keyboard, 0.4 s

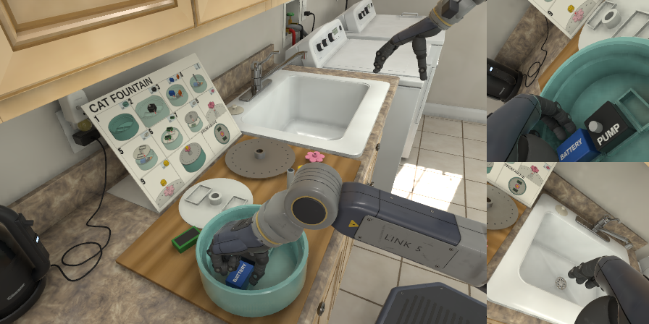R 397 296 796, 0 100 0, -77 0 64, 96, tips 15 -12 123, 21 106 124, 4 106 125, -13 107 122, -28 104 102. L -36 473 330, -9 98 -17, 87 0 -49, 40, tips 15 -19 124, 24 -74 125, 6 -74 125, -10 -41 63, -21 -39 57. Base. Camera 1441, -4 58 82, 100 6 0

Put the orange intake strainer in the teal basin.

L> d28 r44 w32 i2 l1 z14 thumb 0 7 0 index 0 -7 0 middle 0 -7 0 ring 0 0 2 little 0 0 4
